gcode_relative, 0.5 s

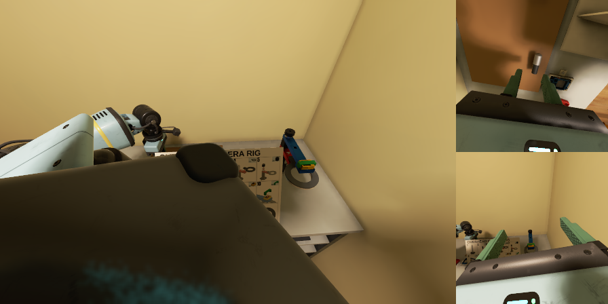R 379 -63 1372, 52 85 -7, 84 -50 20, 110. L 120 615 921, -2 3 -100, -51 -86 -1, 41. Base. Head 57 43. Camera 111 70 1400, 39 61 -69, 84 -54 0

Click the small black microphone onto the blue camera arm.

T2 G91 G1 X-15.7 Y-1.1 Z-14.6 A-0.4 B-0.1 C1.5 S40.6
